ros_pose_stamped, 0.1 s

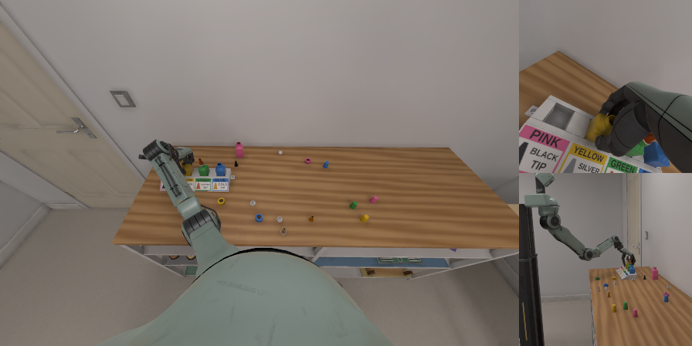R 674 440 81, 0 1 -100, 100 -8 0, 37, tips 16 26 148, 32 81 150, 8 83 150, -14 51 67. Base. Head 5 50. Camera 106 7 758, 64 5 -77, 8 -100 0
pose: {position: {x: 0.6736, y: 0.4397, z: 0.0812}, orientation: {x: -0.735, y: -0.678, z: -0.003, w: 0.003}}
gripper: {position: 0.0372}
thumb: {thumb_x: 0.0156, thumb_y: 0.0259, thumb_z: 0.1484}
index: {index_x: 0.0319, index_y: 0.0812, index_z: 0.1495}
middle: {middle_x: 0.0085, middle_y: 0.0833, middle_z: 0.1500}
ring: {ring_x: -0.0136, ring_y: 0.0514, ring_z: 0.0672}
base: {forward: 0.0000, left: 0.0000, turn_left: 0.000}
head: {pan: 0.080, tilt: 0.879}

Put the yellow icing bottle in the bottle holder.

pose: {position: {x: 0.6739, y: 0.4367, z: 0.0700}, orientation: {x: -0.744, y: -0.668, z: -0.001, w: -0.001}}
gripper: {position: 0.0225}
thumb: {thumb_x: 0.0256, thumb_y: 0.0639, thumb_z: 0.1364}
index: {index_x: 0.0288, index_y: 0.0638, index_z: 0.1437}
middle: {middle_x: 0.0072, middle_y: 0.0648, middle_z: 0.1431}
ring: {ring_x: -0.0135, ring_y: 0.0505, ring_z: 0.0677}
base: {forward: 0.0000, left: 0.0000, turn_left: -0.001}
head: {pan: 0.082, tilt: 0.880}
